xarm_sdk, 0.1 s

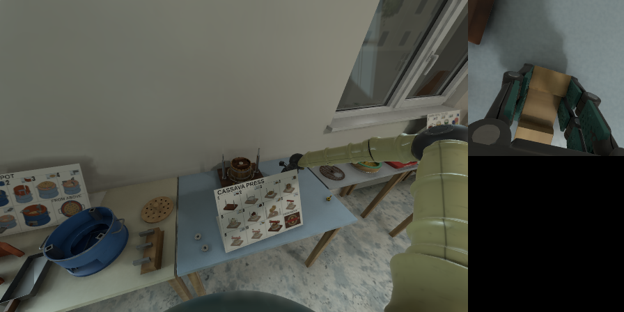R 801 -432 32, 28 6 -96, 20 -98 0, 43. Base. Camera 136 -13 779, 79 -11 -60, -14 -99 0
arm.set_servo_cartesian([801.2, -431.8, 32.0, -179.7, -16.4, 11.4])
arm.set_gripper_position(329)
base.move(0.0, 0.0, 0.0)

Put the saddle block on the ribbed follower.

arm.set_servo_cartesian([801.6, -431.8, 39.3, -179.7, -16.4, 11.4])
arm.set_gripper_position(255)
base.move(0.1, 0.0, 0.0)
